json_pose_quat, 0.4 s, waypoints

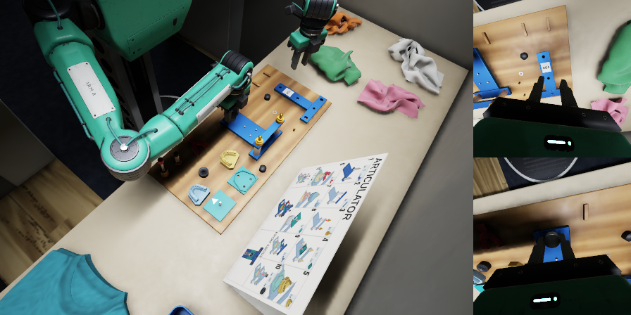R 458 0 846, 1 -1 -100, 0 100 -1, 31. L 534 254 950, 0 1 -100, 35 94 1, 33. Base. Camera 805 -487 1612, -26 42 -87, 77 63 7
{"right": {"position": [0.458, 0.000, 0.846], "rotation": [0.003, -0.001, 1.000, -0.005], "gripper": 0.031}, "left": {"position": [0.534, 0.254, 0.950], "rotation": [0.001, -0.179, -0.984, -0.004], "gripper": 0.033}, "base": [0.000, 0.000, 0.000]}

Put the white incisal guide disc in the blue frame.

{"right": {"position": [0.458, 0.000, 0.843], "rotation": [0.000, -0.001, 1.000, -0.004], "gripper": 0.046}}
